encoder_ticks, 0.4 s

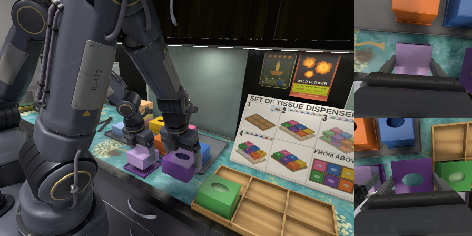R joints 10 9 -1 127 -36 27 16, 392 -286 109, 30 0 -95, 1 -100 0, 100. L joints -64 54 -21 101 -15 32 60, 395 -106 59, 28 1 -96, 0 -100 -1, 86. Torso joints 525. Base. Camera -81 -565 462, 78 51 -36, 55 -83 3
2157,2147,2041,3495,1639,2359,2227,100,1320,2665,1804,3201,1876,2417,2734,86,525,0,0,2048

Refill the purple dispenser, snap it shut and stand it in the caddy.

2158,2146,2041,3495,1640,2359,2226,86,1320,2668,1803,3202,1878,2413,2738,85,525,0,0,2048
